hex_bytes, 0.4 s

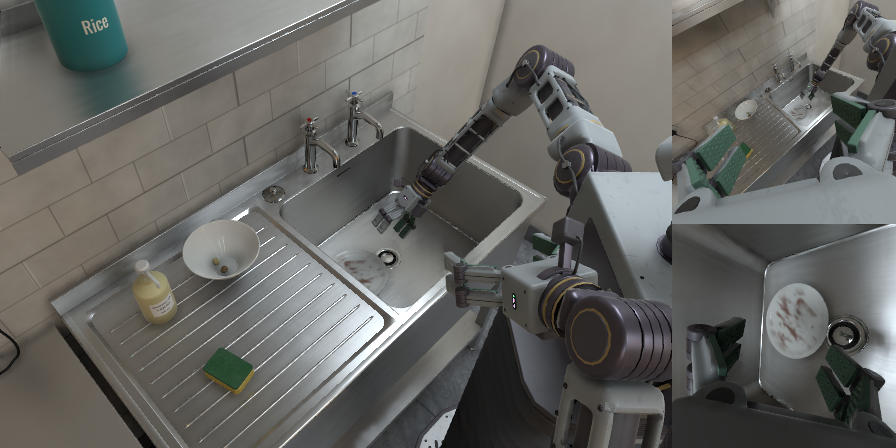R 168 1240 1074, -57 76 -31, 66 65 37, 99. L 207 555 428, -23 55 80, 96 1 27, 112. Camera 1414, 1 75 66, 100 -1 0

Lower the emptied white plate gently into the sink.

7F24C44E87C17F97FD000800800800800800800000
